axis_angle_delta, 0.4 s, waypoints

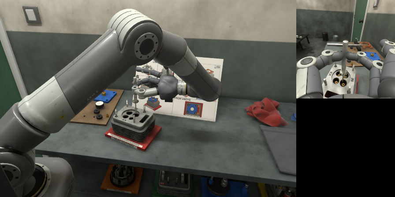R 474 -257 234, 23 97 -8, 97 -23 0, 4, tips 0 -17 157, 30 95 176, 0 10 159, -30 106 172. Base. Camera -267 -322 622, 86 1 -52, 1 -100 0

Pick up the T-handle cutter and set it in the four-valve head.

position: 0.3 0.3 -1.1; rotation: -0.92 -0.02 -0.38 0.2; gripper: 0.0; thumb: 0.0 2.1 -1.4; middle: 0.0 -3.2 -2.5; ring: 0.0 0.2 -0.1
base: 0.0 0.0 0.0
